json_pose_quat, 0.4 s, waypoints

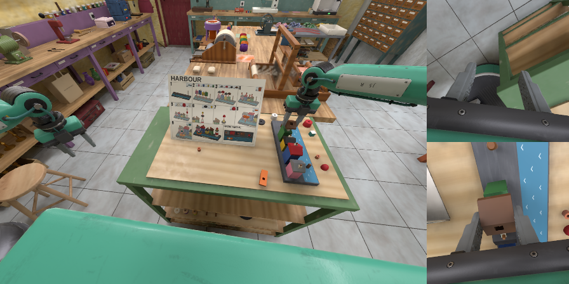R 641 -260 133, 0 1 -100, 1 -100 -1, 41. L 394 556 123, 1 0 -100, 77 -63 0, 59. Base. Camera 131 12 556, 64 9 -76, 14 -99 0
{"right": {"position": [0.641, -0.260, 0.133], "rotation": [0.007, -1.000, -0.007, 0.000], "gripper": 0.041}, "left": {"position": [0.394, 0.556, 0.123], "rotation": [0.001, 0.904, 0.428, 0.003], "gripper": 0.059}, "base": [0.000, 0.000, 0.000]}

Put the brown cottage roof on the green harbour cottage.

{"right": {"position": [0.641, -0.260, 0.128], "gripper": 0.031}}
